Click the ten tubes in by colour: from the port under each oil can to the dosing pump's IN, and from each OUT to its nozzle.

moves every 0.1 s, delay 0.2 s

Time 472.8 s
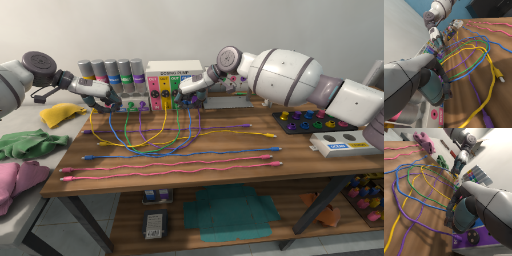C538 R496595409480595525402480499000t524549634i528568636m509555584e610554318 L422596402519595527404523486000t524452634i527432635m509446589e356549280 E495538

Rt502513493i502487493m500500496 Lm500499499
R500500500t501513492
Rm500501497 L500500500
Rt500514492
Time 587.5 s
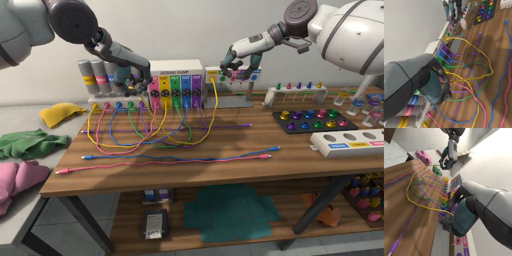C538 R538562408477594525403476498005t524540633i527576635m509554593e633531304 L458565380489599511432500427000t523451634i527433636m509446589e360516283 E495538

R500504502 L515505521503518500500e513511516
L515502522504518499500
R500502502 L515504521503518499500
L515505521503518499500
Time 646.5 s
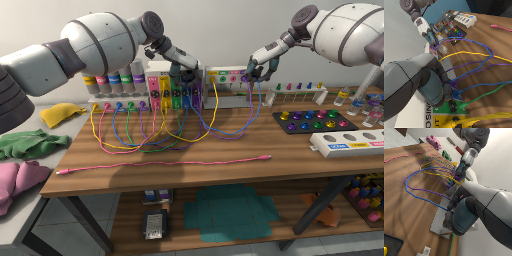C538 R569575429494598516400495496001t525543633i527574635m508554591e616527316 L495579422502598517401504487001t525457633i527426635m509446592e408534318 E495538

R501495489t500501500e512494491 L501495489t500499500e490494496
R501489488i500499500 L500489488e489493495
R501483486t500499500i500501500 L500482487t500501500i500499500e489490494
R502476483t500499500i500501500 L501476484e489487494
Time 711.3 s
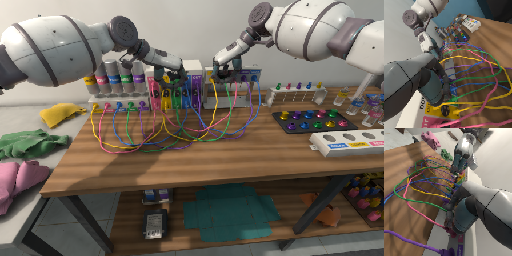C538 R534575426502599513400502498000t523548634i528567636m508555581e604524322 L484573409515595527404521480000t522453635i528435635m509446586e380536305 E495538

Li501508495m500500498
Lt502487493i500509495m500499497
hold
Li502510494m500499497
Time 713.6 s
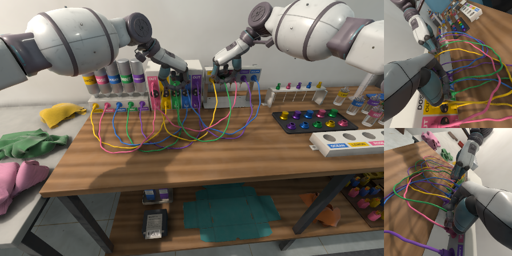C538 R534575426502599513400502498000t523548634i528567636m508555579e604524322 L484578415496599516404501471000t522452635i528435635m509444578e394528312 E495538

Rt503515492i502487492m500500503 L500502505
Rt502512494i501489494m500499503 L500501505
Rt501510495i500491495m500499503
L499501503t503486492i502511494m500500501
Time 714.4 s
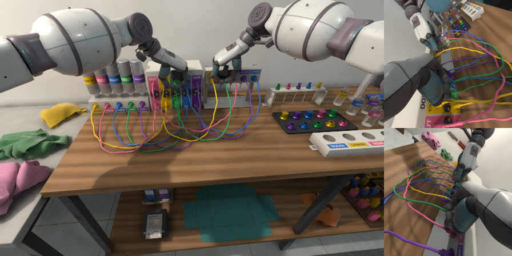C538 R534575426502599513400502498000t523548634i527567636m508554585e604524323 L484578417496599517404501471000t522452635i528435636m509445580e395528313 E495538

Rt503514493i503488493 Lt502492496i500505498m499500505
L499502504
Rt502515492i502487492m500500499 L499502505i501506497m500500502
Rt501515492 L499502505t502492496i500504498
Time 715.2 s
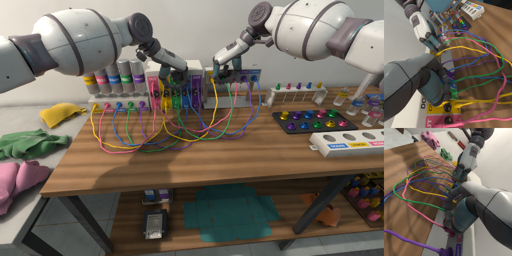C538 R534575426502599513400502498000t525548634i531567636m508555585e604524322 L484579418496599517404501471000t522453635i528435635m508446587e396529313 E495538

Rt504518490m500500499
Rt503518489i502483489
hold
Rt504519488i504482488m500500499 L499501505499502501500
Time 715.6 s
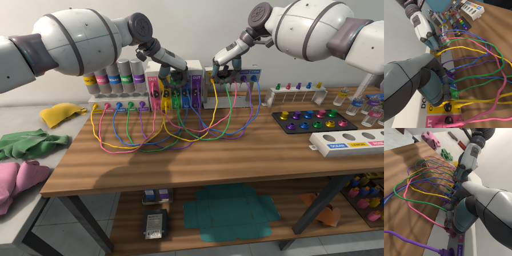C538 R534575426502599513400502498000t523548634i527567637m508555584e604524323 L484579419496598517404501471000t522453635i528435635m508446589e396529314 E495538

L499501506499504501500
Rt504520488i503481488 L499501508499505501500
L499502510500505502500
Rt504522487i504480487m500500499 L498502511500504502500
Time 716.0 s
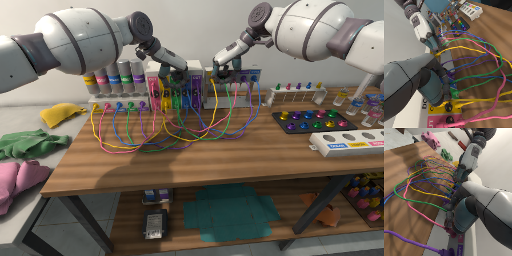C538 R534575426502599513400502498000t523548634i527567637m508555583e604524323 L484578419496599516403500474000t522453635i528435635m508446589e398529315 E495538

L497502512500504501500
Rt505523486i504479486 L497502511499504500500
L497502512m500500499
Rt505524485i504478485m500501499 L496502512500501501500t502492497
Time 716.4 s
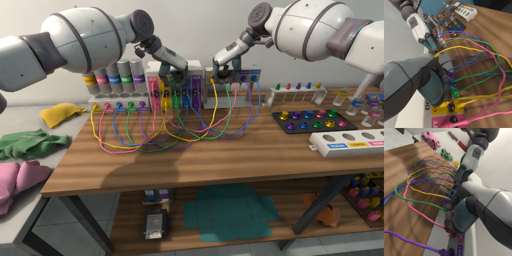C538 R534575426502599513400502498000t523548635i528567637m509555582e604524323 L484578421495599516402499481000t523454634i528435635m508446589e402530317 E495538

L496502512
Rt505525484i504478484
Ri504477483m500500499
hold
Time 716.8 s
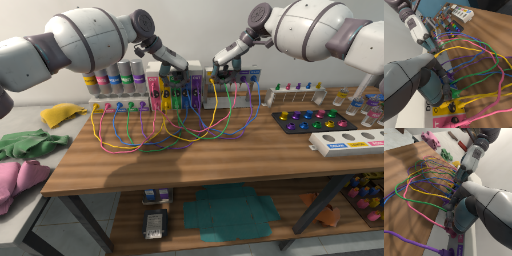C538 R534575426502599513400502498000t523548635i528567637m509556581e604524323 L484578421495599516401498483000t523454634i528436635m509446588e403530317 E495538

Rt504518488i503484488m500499502
Rt502504495i500497495m500500507 L496501511t502490496i501504498m500500499
R500501504t501495498i499507498m500500507 L497501511
R500500502t502493499i499508499m500500508 L498501511
R500500499t501493500i499508500m500500503 Lt502488495i500506497m500500499
R501502495i499504501m500500503 L498503510m500500499
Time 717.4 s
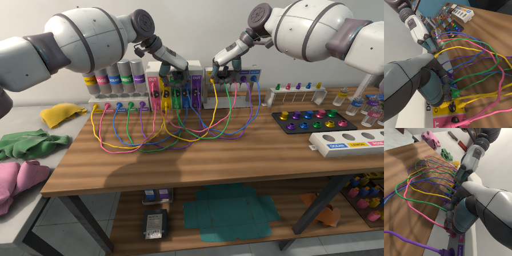C538 R534575426502599513400502498000t524546633i527570635m509555587e604524323 L484578421495599516401498483000t523454634i529436635m509446587e403530317 E495538

R502502493t500499500i500501500m500500502e510495495 L499502506t502492496i500502498m500500501e502497501
R502499492i500499500 L499502502t502499498i500495500m500500503e499496500
R501492491m500500502 L500502501t502504499i499490501m500498504e498498498
R501484488t500499500i500501500 L500501500t501505499i498489501m500500503
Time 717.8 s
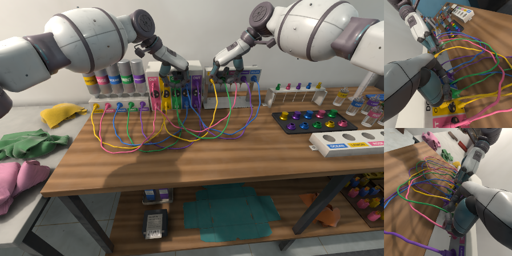C538 R534574423502599513400502498004t525541633i527576635m509555591e608522320 L484578420495598517401498483000t523454634i528435635m509446587e402529316 E495538

R501475484i500501500 L501500498t500505500i498491501m500500504
R502472482 L501500496i499496500m500500502
R501480488 L502498494i499497501m500500502
R500494495 L502496493
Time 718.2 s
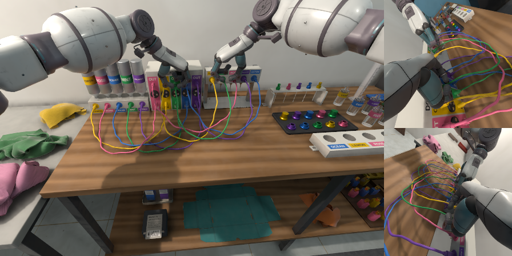C538 R535567417502599513400502498005t524540633i527576635m509555593e614518316 L484579419495599516402498483002t524458633i527426634m509446592e401529315 E495538

R500501500 L501490491t500499501
L500484489t500501500i500499500
L501475484t500501500e488485492
R501499499t500499500i500502500 L501471481t500502500i500499500e488482492
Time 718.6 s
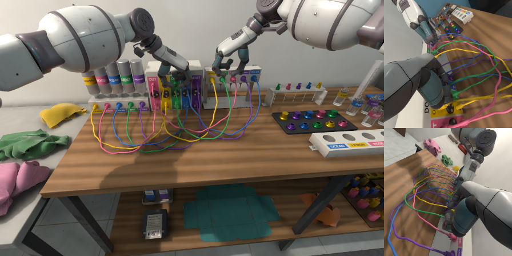C538 R535563415502599513400502498005t524540633i527576635m509555593e615517315 L485576416495599516402498483003t524459633i526424635m509446593e398527314 E495538

R506498497500503500500t500495500i499505500 L498478484499497499500t500505500i500496500
R512497495499506500500t500493500i499507500e513494490 L493490489499494499500t500507500i499493500
R521496492499511501500e524493483 L487495489499490499500
R528495489499515501500e532493476 L482493485498486499500t500504500
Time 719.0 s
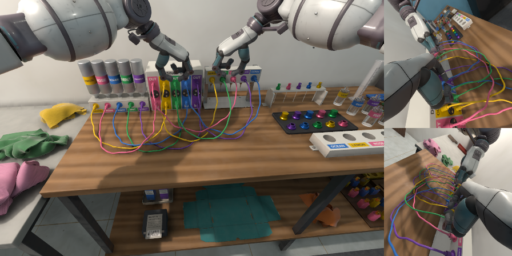C538 R537563414502599513400502501009t524538633i526579635m509555593e618516314 L484566409495599516402498480008t524462633i526421635m509446593e392522310 E495538

R535492485500518501500e537495472 L479489481498483498500
R537491484500518501500e536495470 L479489479498482498500
R537493484499519501500e534495469 L477490480499482499500
R536493485499519501500e531494469 L477490481498482499500
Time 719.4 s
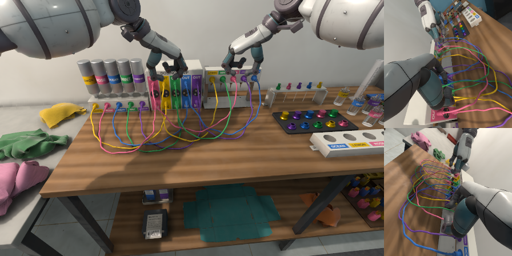C538 R549560409504599511403501523016t524533633i526583635m509555593e632514302 L477563402494599513409499459015t524467633i525416635m509446593e380516302 E495538

R537493486499519501500e529493468 L477490481498482498500
R537493486499519501500 L478491481498482498500
R535493486499518501500 L479490481499482499500
R532494487499517500500 L480492483498484499500
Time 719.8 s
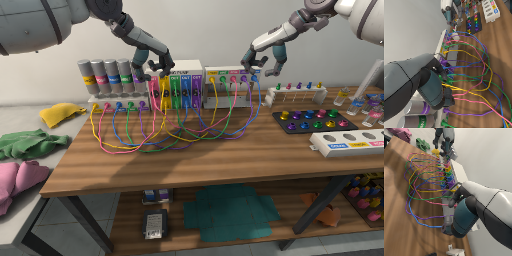C538 R565557402505599509413500549016t524533633i526584635m509555593e644511289 L467559394493599509423500436016t524467633i525416635m509446593e370510292 E495538

R525495490499513500500 L485493488499488499500e488490484
R516497494500508500500 L490496492499492500500e493493490
R508499498500504500500 L495498496499496500500e497495495
hold
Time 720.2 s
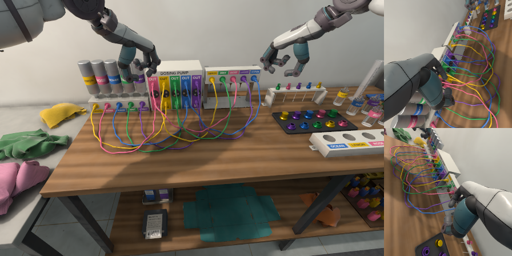C538 R577554397506600507426500567016t524533633i526584635m509555593e651512280 L459555388493600506438500422016t524467633i525416635m509446593e364506285 E495538

hold
hold
L500500500
hold
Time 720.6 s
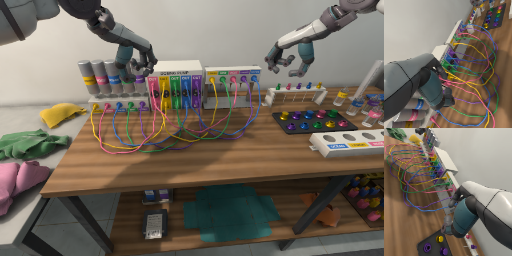C538 R579555397506600507428500569016t524533633i526584635m509555593e652512279 L459555387493600505440500420016t524467633i525416635m509446593e364506284 E495538

hold
hold
L500499500
L500499499
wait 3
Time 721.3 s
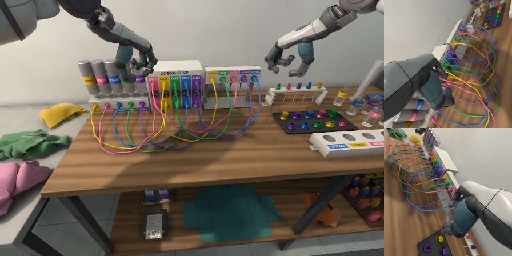C538 R579554397506600507428500569016t524533633i526584635m509555593e652512279 L459555387493600505439499420016t524467633i525416635m509446593e364506284 E495538

hold
hold
hold
hold
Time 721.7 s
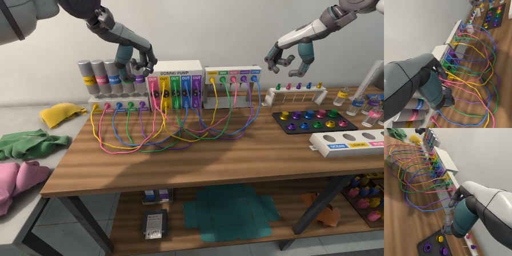C538 R579555397506600507428500569016t524533633i526584635m509555593e652512279 L459555387493600505439500420016t524467633i525416635m509446593e364506284 E495538

hold
hold
hold
hold
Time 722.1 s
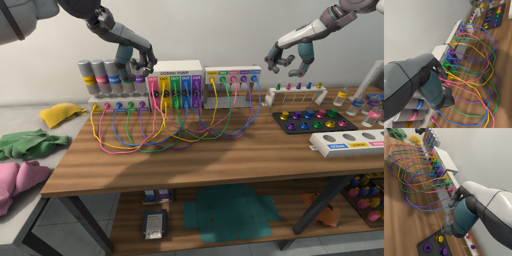C538 R579554397506600507428500569016t524533633i526584635m509555593e652512279 L459555387493600505439500420016t524467633i525416635m509446593e364506284 E495538

done
